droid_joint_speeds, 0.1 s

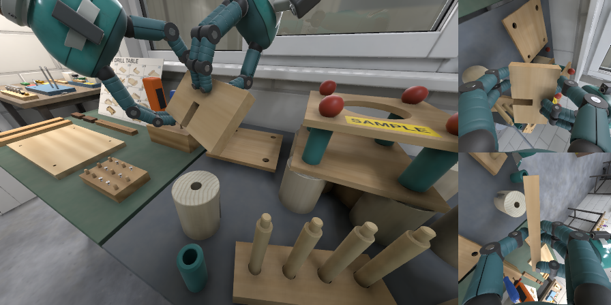R joints 81 38 -54 84 114 -84 -68, 430 23 257, -38 53 -76, -48 59 65, 16, tips 0 -17 145, 12 16 147, -12 16 147. L joints 83 76 -78 129 -119 31 33, 456 82 245, 44 -63 -64, 37 -53 76, 75, tips 0 46 146, 12 -46 147, -12 -46 147. Torso joints 473. Base. Head 0 34. Camera 196 0 303, 82 0 -57, 0 -100 0

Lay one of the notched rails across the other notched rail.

[0.00, 0.00, 0.00, 0.00, 0.00, 0.00, 0.00, 1.00, 0.000, 0.074, -0.035, 0.000, -0.064, -0.027, 0.000, -0.064, -0.027, 0.00, 0.00, 0.00, 0.00, 0.00, 0.00, 0.00, 0.52, 0.000, 0.085, 0.015, 0.000, -0.063, 0.009, 0.000, -0.069, 0.010, 0.000, 0.000, 0.000, 0.00, 0.00, 0.00]
